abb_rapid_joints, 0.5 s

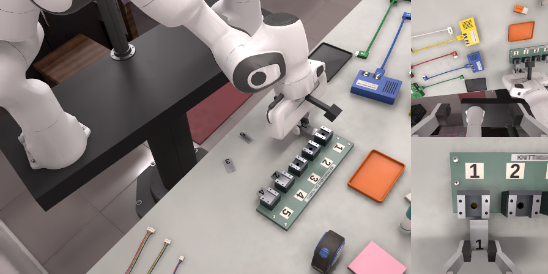R joints 38 35 6 110 -29 26 61, 530 98 832, 25 3 -97, 13 -99 1, 21. L joints 4 -1 0 110 0 71 4, 612 320 1137, 0 0 -100, 0 -100 0, 80. Camera 907 -428 1578, -53 35 -77, 65 75 -11
T_ROB_R: MoveAbsJ [38.3,34.6,6.3,110.3,-29.0,26.3,60.8], vmax, fine, tool0;
T_ROB_R: g_MoveTo 20.8;
T_ROB_L: MoveAbsJ [4.3,-1.3,-0.1,110.2,0.0,71.0,4.2], vmax, fine, tool0;
T_ROB_L: g_MoveTo 80.0;

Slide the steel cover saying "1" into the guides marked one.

T_ROB_R: MoveAbsJ [38.6,35.1,6.3,109.5,-29.0,26.3,61.0], vmax, fine, tool0;
T_ROB_R: g_MoveTo 0.0;
